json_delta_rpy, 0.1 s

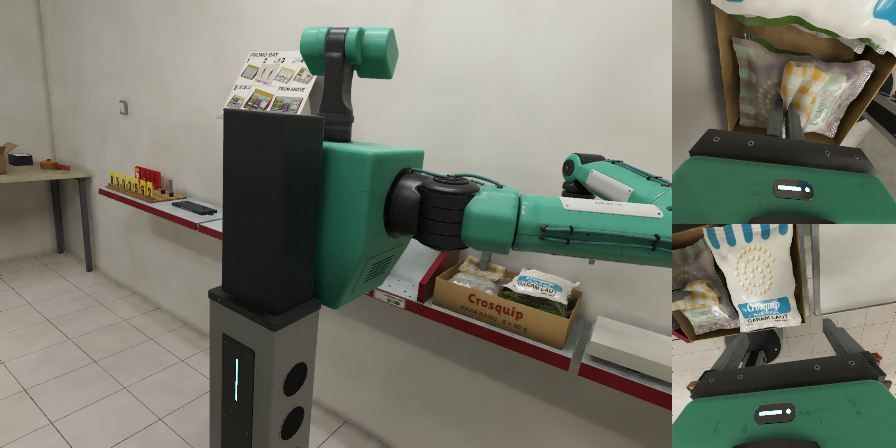R 506 -403 205, 1 0 -100, 0 -100 0, 110. L 585 -199 88, -2 3 -100, -100 0 2, 5. Base. Camera -616 -511 496, 78 57 -26, 60 -79 8

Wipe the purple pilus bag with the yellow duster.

{"left": {"position": {"x": -8.3, "y": -0.3, "z": -0.4}, "grip": 0.00}}
